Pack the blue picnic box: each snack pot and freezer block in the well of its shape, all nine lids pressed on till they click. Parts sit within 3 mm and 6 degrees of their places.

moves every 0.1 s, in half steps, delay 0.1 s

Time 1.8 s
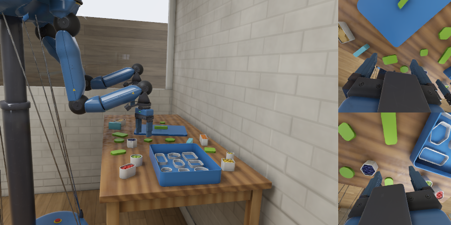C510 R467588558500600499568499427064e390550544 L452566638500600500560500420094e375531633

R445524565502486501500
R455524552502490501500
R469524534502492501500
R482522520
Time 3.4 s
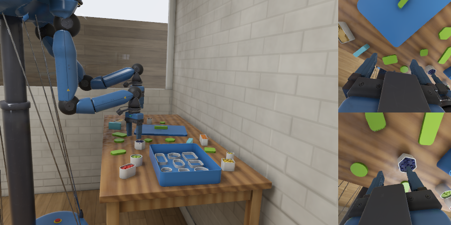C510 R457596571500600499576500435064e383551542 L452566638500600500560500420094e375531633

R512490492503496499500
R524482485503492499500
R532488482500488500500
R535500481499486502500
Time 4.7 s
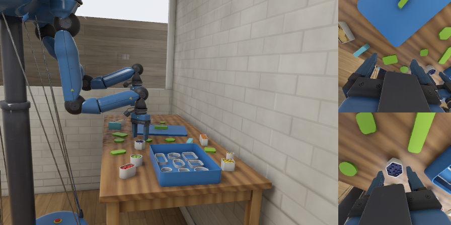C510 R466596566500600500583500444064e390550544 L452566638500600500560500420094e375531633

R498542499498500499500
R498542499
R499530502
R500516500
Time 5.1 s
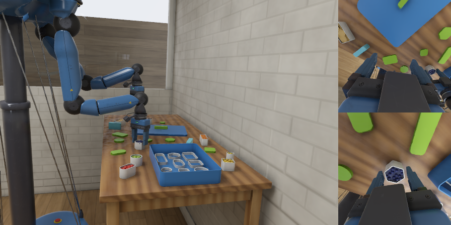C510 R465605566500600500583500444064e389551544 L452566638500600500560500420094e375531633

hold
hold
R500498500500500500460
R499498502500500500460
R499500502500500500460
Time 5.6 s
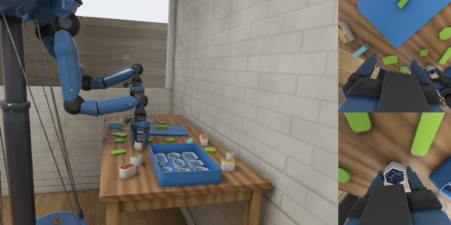C510 R466605566500600500583500444057e389551544 L452566638500600500560500420094e375531633

R500500500500500500460
R500500500500500500490
R500500500500500500490
R500500500500500500490
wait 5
R502474496
R508446492500502500500
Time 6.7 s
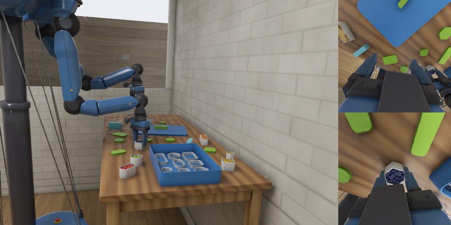C510 R465604566500600500583500444049e389551544 L452566638500600500560500420094e375531633

R528432482500506500500
R548432467500508500500
R565446452500510500500
R577464445500512500500
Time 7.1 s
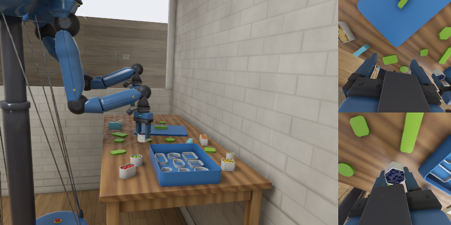C510 R473590561501600500580500440049e399549545 L452566638500600500560500420094e375531633

R583482441500514500500
R587492438500514500500
R586498440498514499500
R583498441498514499500
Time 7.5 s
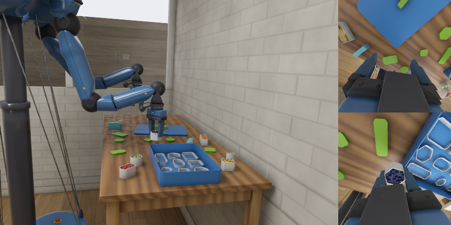C510 R492587548500600501574501432049e416545544 L452566638500600500560500420094e375531633

R575500446499512497500
R564502454501510498500
R545506468500508500500
R529508478498506499500
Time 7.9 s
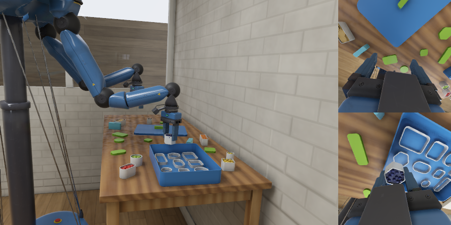C510 R507587537499600501567501426049e429538540 L452566638500600500560500420094e375531633

R515508491
R503506497
R497504501
R497502501
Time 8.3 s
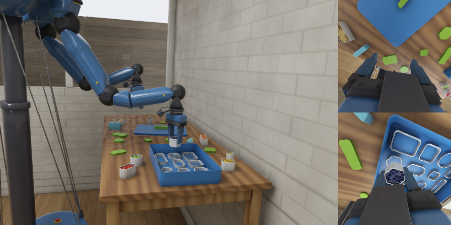C510 R510589535500600500566500425049e431538540 L452566638500600500560500420094e375531633

hold
R500500500
hold
hold
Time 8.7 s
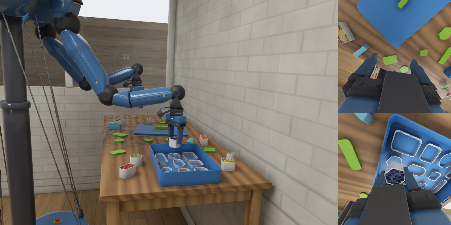C510 R510590535500600500566500425049e431538540 L452566638500600500560500420094e375531633

R499524502
R499548502
R499554502
R500544500501500498500
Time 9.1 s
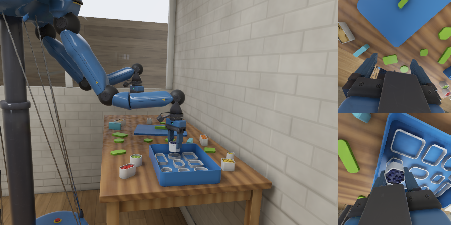C510 R510598535500600500566500425049e431538540 L452566638500600500560500420094e375531633

R500536500
R498528499
R500514500
hold
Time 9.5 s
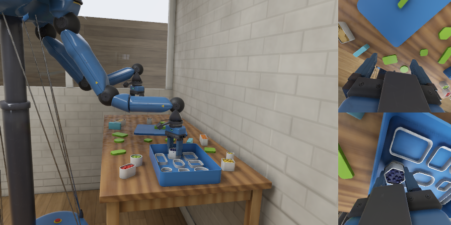C510 R510604535500600500566500425049e431538540 L452566638500600500560500420094e375531633

hold
hold
R498502499500500500510
R498502499500500500507
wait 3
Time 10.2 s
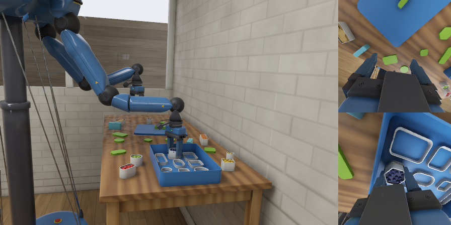C510 R510604535500600500566500425056e431538540 L452566638500600500560500420094e375531633

R500500500
R500486500 L493504510500498500472
R500460500 L481512527500494500500
R490438502 L466524546500488500500
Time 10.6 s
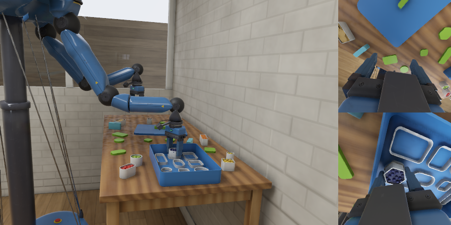C510 R510602535500600500566500425056e430538540 L451567639500600500561500421094e374532634

R471424507500502500500 L457532562500484500500
R445432511 L450536572500482500500
R421456515500504500500 L448536573500480500500
R404478519 L446538572500480500500
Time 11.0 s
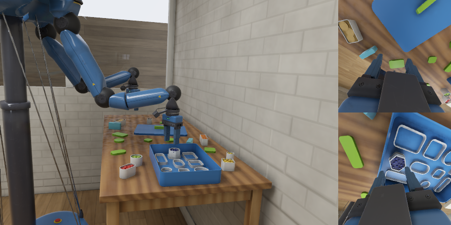C510 R502588536501600500565499424056e420543541 L441574653500600500570500429066e364538639

R397492520501504503500 L448538573500482500500
R395500519501506503500 L450538574502482501500
R395502519 L450538574502480501500
R402502518499504502500 L450540574500480500500
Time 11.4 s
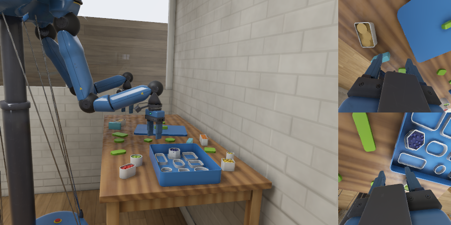C510 R480586540501600500562500422056e399549542 L430583669500600500580500440066e355542643

R417500515499504502500 L449538571500482500500
R436500511 L454536563502484501500
R457502507502502501500 L463534554502486501500
R476502505 L473528541502490501500
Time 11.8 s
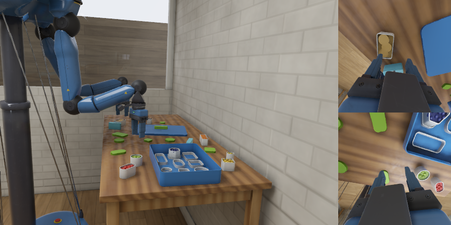C510 R463586543501600500561500420056e386551543 L419592684500600500587500451066e349544646

R490500502 L484520526500494500500
L492514512500496500500
L496508505
L497504501
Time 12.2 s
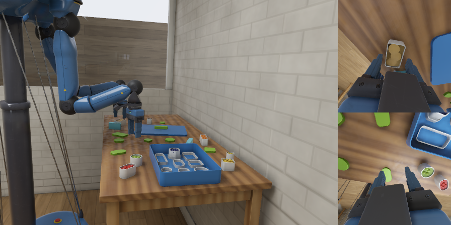C510 R461586544500600501560500420056e384551543 L416596689500600500590500455066e348544647

hold
hold
L501522498
L501542498
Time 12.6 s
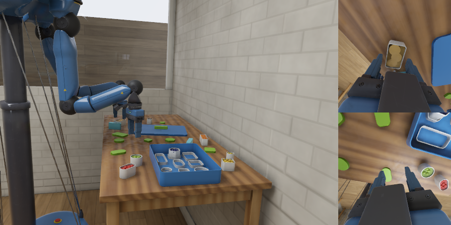C510 R461586544500600501560500420056e384551543 L416597689500600500590500455066e348544647

L498542499501500498500
R500500500 L500530500
L500516500
hold
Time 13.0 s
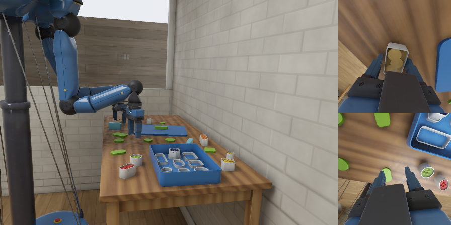C510 R461586544500600501560500420056e384551543 L416605689500600500590500455066e348544647

hold
L498498499500500500460
L498500499500500500460
L500500500500500500460
hold
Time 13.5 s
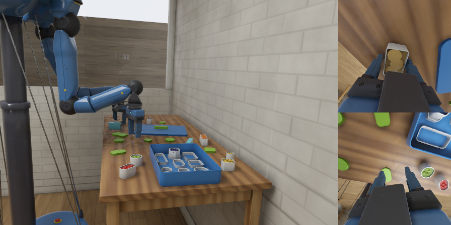C510 R461586544500600501560500420056e384551543 L416605689501600500590500455066e347544647

L500498500500500500460
L500500500500500500490
L500500500500500500490
L500500500500500500490
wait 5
L500472500500502500500
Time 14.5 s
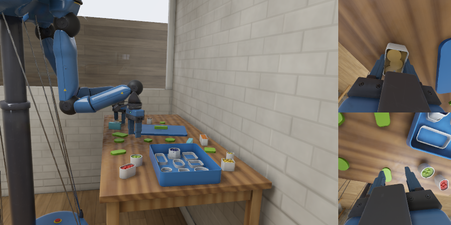C510 R461586544500600501560500420056e384551543 L416605689500600500590500455051e348544647

L500442500500506500500
L501426503500516500500
L502426505499526502500
L503446508499532502500
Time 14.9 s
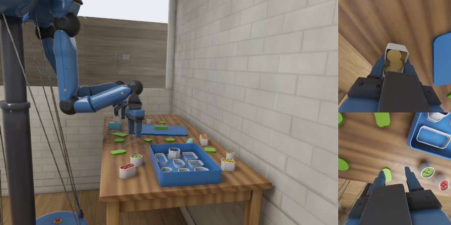C510 R461586544500600501560500420056e384551543 L416593690501600500585500448051e349544648

L503470508500536500500
L503488508500538500500
L502496510500538500500
L502498510500538500500
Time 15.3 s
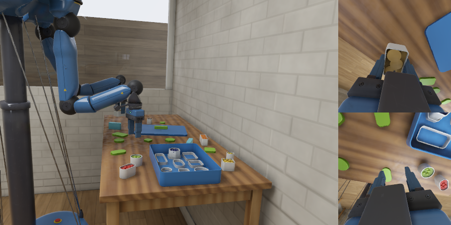C510 R461586544500600501560500420056e384551543 L416587691500600500567500426051e350543649

L503498508500538500500
L503498508500536500500
L503500508500536500500
L503500508500538500500
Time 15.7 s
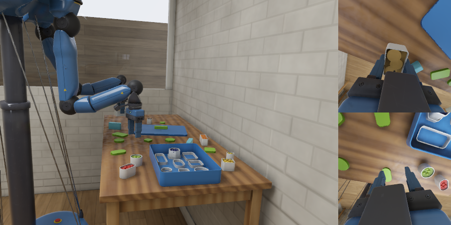C510 R461586544500600501560500420056e384551543 L417587693500600500544500410051e351542650

L503498508500538500500
L501498507500538500500
L501498507500538500500
L503498508502538501500
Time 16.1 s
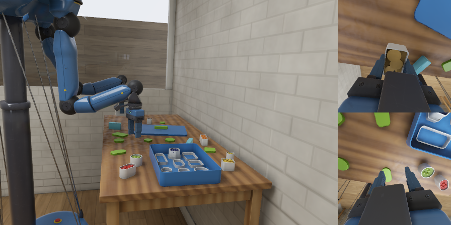C510 R461586544500600501560500420056e384551543 L418587695500600499516500401051e352541651

L503498508502538501500
L503498508500536500500
L503498508500536500500
L501500507500534500500
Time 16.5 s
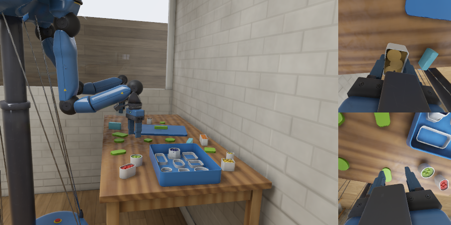C510 R461586544500600501560500420056e384551543 L418587697499600500487500401051e353540652

L501500507500528500500
L500498504500522500500
L501498503500514500500
L499498502500506500500
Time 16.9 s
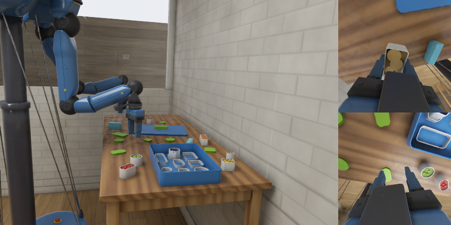C510 R461586544500600501560500420056e384551543 L419587698499600500467500405051e354540653

hold
hold
hold
B501499498
B502498491
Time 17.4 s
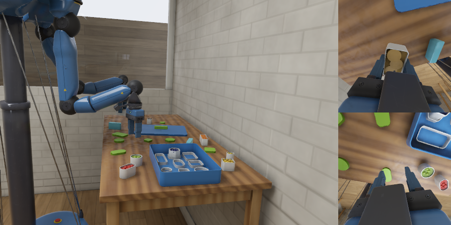C510 R461586544500600501560500420056e384551542 L419587698499600500466500406051e354540653

B505495482
B508492473
B510489464
B512487455
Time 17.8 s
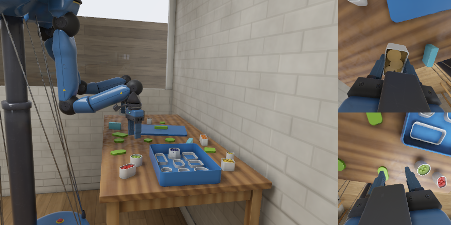C510 R462586535501600500555500416056e386551538 L430587692500600500460500408051e365540651

B514485447
B516483440
B518481434
B519479429
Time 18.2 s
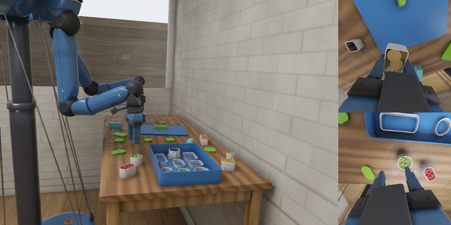C510 R463586512501600500540500408056e389551527 L458587672499600500445500416051e388540642

B519478425
B520477422
B521476420
B521476420
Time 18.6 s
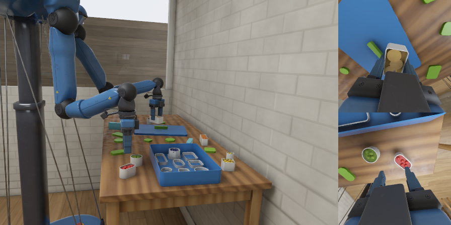C510 R459586481501600500518500402056e390551513 L491587638499600500427500431051e416540624

B521477421
L498498499 B520478423
B519478426
B518479430
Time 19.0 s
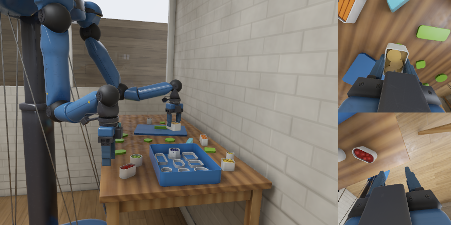C510 R446586451501600500494500400056e387551498 L515587596499600501413500451051e438540600

B517481435
B516483441
B514485449
L498498504498502499500 B512488457
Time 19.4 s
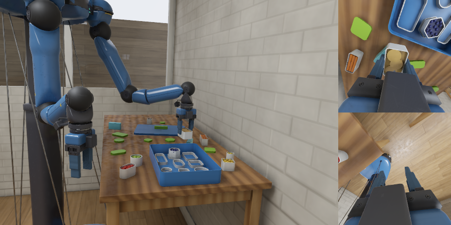C510 R431586429501600500475500403056e382551488 L526587558500600501405500468051e452540579

L498498504 B509491465
B507493474
B505495483
hold
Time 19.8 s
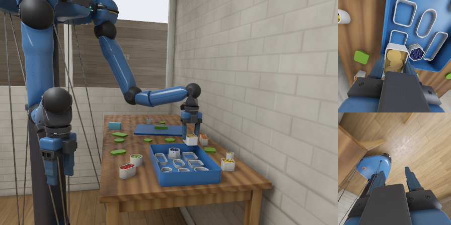C510 R422586419501600500465500406056e379551483 L529587539500600500402500479051e456540568

hold
hold
hold
hold
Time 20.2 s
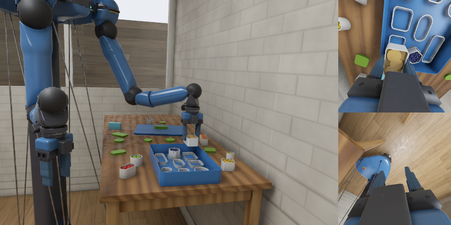C510 R421586419501600500465500406056e379551483 L529587538500600500402500479051e456540568

hold
hold
L500504491500502500500
L498510484
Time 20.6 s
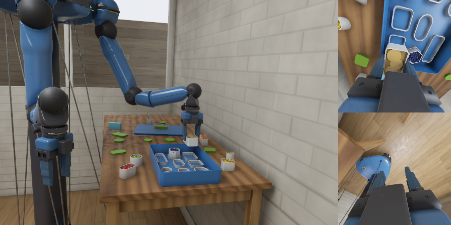C510 R421586419501600500465500406056e379551483 L529587537500600500402500479051e456540568

L499510487
L500508496
L500504500
L500502500
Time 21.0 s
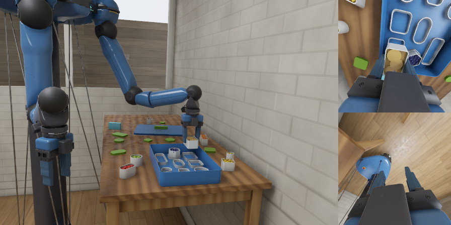C510 R421586419501600500465500406056e379551483 L529589535500600500402500480051e456540567

hold
hold
L500524500500502500500
L500548500
